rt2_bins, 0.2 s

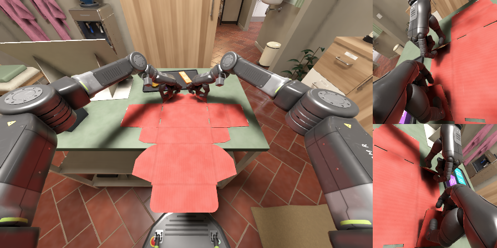R 680 -50 29, 4 11 -99, 36 92 12, 13, tips 17 27 106, 17 68 107, 6 43 70, -10 41 62, -22 40 56. L 678 77 30, 4 -11 -99, -40 91 -12, 18, tips 17 -24 106, 17 -70 107, 6 -43 74, -10 -40 66, -21 -39 59. Base. Head 0 41. Camera 171 1 441, 62 0 -79, 1 -100 0

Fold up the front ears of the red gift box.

0 125 129 154 128 128 134 187 127 125 128 127 130 128 128 128 130 128 128 128 128 128 128 125 127 154 128 126 121 186 127 131 129 127 126 128 128 128 128 128 128 128 128 128 128 128 128 128 128 128
